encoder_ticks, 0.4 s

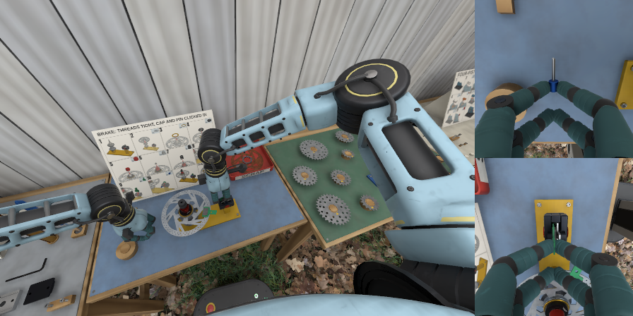R joints 106 14 -120 100 -76 62 71, 410 -14 898, -3 2 -100, -99 -11 3, 0, tips 19 -5 129, 19 6 130, -19 5 130, -19 -5 130. L joints 93 62 -124 120 -107 62 -22, 372 251 814, 0 0 -100, 11 -99 0, 5, tips 19 10 131, 19 -11 131, -19 -5 130, -19 5 130. Torso joints 706. Base. Camera 130 -14 1403, 64 -14 -76, -21 -98 0
3255,2211,680,3190,1188,2749,2858,0,19,-5,129,19,6,130,-19,5,130,-19,-5,130,3102,2759,633,3413,836,2753,1796,5,19,10,131,19,-11,131,-19,-5,130,-19,5,130,706,0,0,2048

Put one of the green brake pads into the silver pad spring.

3228,2254,696,3176,1221,2741,2788,0,18,16,117,20,-31,98,-19,-29,103,-19,29,103,3102,2760,633,3414,836,2753,1796,0,19,-5,124,17,15,116,-19,14,119,-19,-13,119,706,0,0,2048
